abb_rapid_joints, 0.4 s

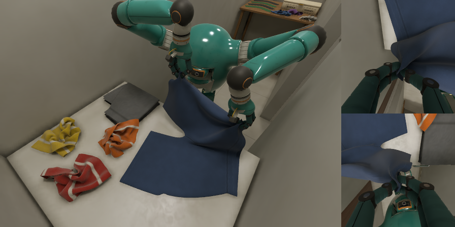R joints 151 56 -84 94 -49 100 1, 422 -59 1099, -9 3 -100, -30 -95 0, 0, tips 0 -9 145, 12 5 145, -12 3 145. L joints 154 58 -118 89 -63 97 -64, 521 230 995, -9 36 -93, -39 -87 -30, 0, tips 0 11 145, 12 -2 146, -12 -3 146. Torso joints 366. Base. Camera 967 52 1490, -63 -17 -76, -29 96 2
T_ROB_R: MoveAbsJ [151.1,56.3,-83.8,93.6,-48.8,100.1,0.5], vmax, fine, tool0;
T_ROB_R: g_MoveTo 0.0;
T_ROB_R: Set_thumb [0.0,-9.2,144.7];
T_ROB_R: Set_index [11.5,5.1,145.1];
T_ROB_R: Set_middle [-11.5,3.5,145.3];
T_ROB_L: MoveAbsJ [154.2,58.1,-118.5,89.4,-62.8,96.5,-63.8], vmax, fine, tool0;
T_ROB_L: g_MoveTo 0.0;
T_ROB_L: Set_thumb [0.0,10.9,144.7];
T_ROB_L: Set_index [11.5,-2.4,146.3];
T_ROB_L: Set_middle [-11.5,-3.3,146.1];
Set_torso [365.6];
Set_base [0.0,0.0,0.0];

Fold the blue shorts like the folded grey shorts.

T_ROB_R: MoveAbsJ [147.0,54.9,-84.5,88.6,-53.4,100.5,-7.0], vmax, fine, tool0;
T_ROB_R: Set_thumb [0.0,16.9,128.8];
T_ROB_R: Set_index [11.5,-13.2,135.2];
T_ROB_R: Set_middle [-11.5,-15.8,135.1];
T_ROB_L: MoveAbsJ [151.8,57.1,-118.1,85.6,-61.0,95.6,-61.7], vmax, fine, tool0;
T_ROB_L: Set_thumb [0.0,-15.6,128.9];
T_ROB_L: Set_index [11.5,18.8,134.1];
T_ROB_L: Set_middle [-11.5,17.0,133.9];
Set_base [-0.2,0.1,0.0];
